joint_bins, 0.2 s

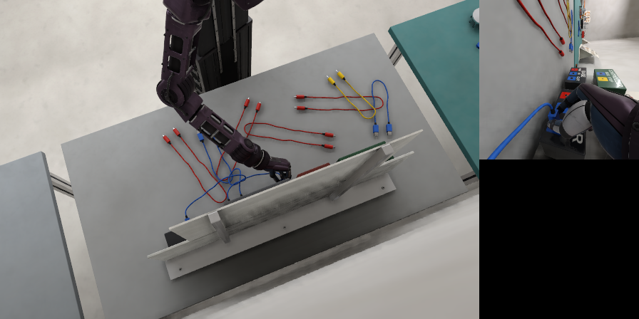R joints 1 30 -26 75 80 -15 -114, 466 -203 897, 67 -20 -72, 33 94 4, 4, tips 15 27 104, 13 49 106, 6 38 52, -9 36 47, -18 35 43. Torso joints 923. Base. Camera 599 -489 2058, -24 19 -95, 66 75 -2

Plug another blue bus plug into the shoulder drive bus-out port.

136 132 122 124 125 118 125 0 128 128 128 128 128 128 128 128 128 128 128 128 128 128 128 128 128 128 128
